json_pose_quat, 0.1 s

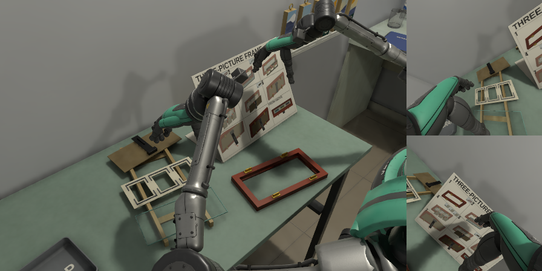R 490 -313 235, 0 1 -100, 100 0 0, 96, tips 15 -12 123, 21 106 124, 4 106 125, -13 107 122, -28 104 102. L 519 78 223, 0 0 -100, -100 0 0, 96, tips 15 12 123, 21 -106 124, 4 -106 125, -13 -107 122, -28 -104 102. Base. Camera 138 528 743, 45 -62 -64, -81 -59 0
{"right": {"position": [0.490, -0.313, 0.235], "rotation": [0.004, -0.707, -0.707, -0.004], "gripper": 0.096, "thumb": [0.015, -0.012, 0.123], "index": [0.021, 0.106, 0.124], "middle": [0.004, 0.106, 0.125], "ring": [-0.013, 0.107, 0.122], "little": [-0.028, 0.104, 0.102]}, "left": {"position": [0.519, 0.078, 0.223], "rotation": [0.000, 0.707, -0.707, 0.000], "gripper": 0.096, "thumb": [0.015, 0.012, 0.123], "index": [0.021, -0.106, 0.124], "middle": [0.004, -0.106, 0.125], "ring": [-0.013, -0.107, 0.122], "little": [-0.028, -0.104, 0.102]}, "base": [0.000, 0.000, 0.000]}

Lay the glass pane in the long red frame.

{"base": [0.007, -0.006, 0.001]}
